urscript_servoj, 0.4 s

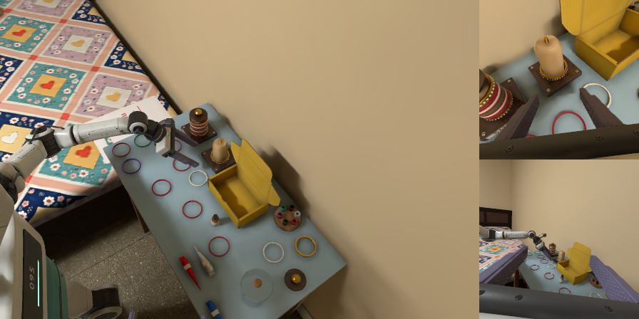R joints 24 26 25 128 -75 88 -20, 394 -165 1127, 36 93 -7, 93 -36 0, 128. L joints 19 59 -13 90 -114 54 -8, 592 448 809, 67 -15 -73, -23 -97 0, 84. Torso joints 291. Base. Camera 438 -319 1871, 24 53 -81, 94 -32 7
servoj([0.4151, 0.4574, 0.4409, 2.2414, -1.3161, 1.5276, -0.3564]) # right
rq_move(0) # right
servoj([0.3274, 1.0341, -0.2304, 1.5717, -1.9905, 0.9457, -0.1360]) # left
rq_move(87) # left
set_torso([0.291])
set_base([0.000, 0.000, 0.0000])

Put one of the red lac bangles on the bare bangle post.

servoj([0.4156, 0.4581, 0.4407, 2.2424, -1.3172, 1.5273, -0.3546]) # right
servoj([-0.0098, 1.1798, -0.0527, 1.7520, -1.9256, 0.8109, -0.0600]) # left
rq_move(88) # left
set_base([0.000, 0.000, -0.0001])
